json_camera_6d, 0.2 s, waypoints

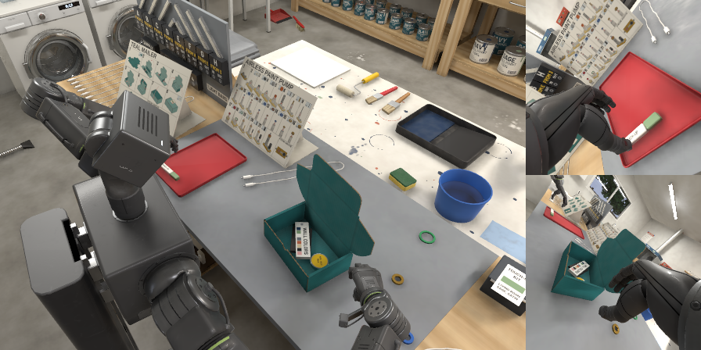R 225 273 1001, -1 41 91, -4 -91 41, 34, tips 13 16 104, 17 62 105, 4 62 105, -10 63 102, -23 64 92. L -354 -77 1497, -9 65 76, -74 47 -48, 59, tips 12 -3 105, 18 -75 105, 3 -75 106, -11 -75 102, -23 -77 91. Base. Camera 1089, 0 -72 -69
{"right": {"position": [0.225, 0.273, 1.001], "rotation": [-0.999, 0.034, -0.030, -0.043, -0.910, 0.412], "gripper": 0.034, "thumb": [0.013, 0.016, 0.104], "index": [0.017, 0.062, 0.105], "middle": [0.004, 0.062, 0.105], "ring": [-0.010, 0.063, 0.102], "little": [-0.023, 0.064, 0.092]}, "left": {"position": [-0.354, -0.077, 1.497], "rotation": [0.668, 0.603, -0.437, -0.739, 0.468, -0.485], "gripper": 0.059, "thumb": [0.012, -0.003, 0.105], "index": [0.018, -0.075, 0.105], "middle": [0.003, -0.075, 0.106], "ring": [-0.011, -0.075, 0.102], "little": [-0.023, -0.077, 0.091]}, "base": [0.000, 0.000, 0.000]}

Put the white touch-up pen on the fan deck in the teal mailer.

{"right": {"position": [0.226, 0.273, 1.001], "rotation": [-0.998, 0.044, -0.040, -0.057, -0.909, 0.414], "gripper": 0.033, "thumb": [0.012, 0.016, 0.104], "index": [0.018, 0.061, 0.105], "middle": [0.004, 0.063, 0.105], "ring": [-0.010, 0.062, 0.102], "little": [-0.024, 0.064, 0.092]}, "left": {"position": [-0.365, -0.029, 1.557], "rotation": [0.667, 0.601, -0.440, -0.740, 0.464, -0.488], "gripper": 0.046, "thumb": [0.013, -0.010, 0.105], "index": [0.018, -0.067, 0.105], "middle": [0.003, -0.067, 0.106], "ring": [-0.011, -0.067, 0.102], "little": [-0.023, -0.071, 0.091]}, "base": [0.000, 0.000, 0.000]}
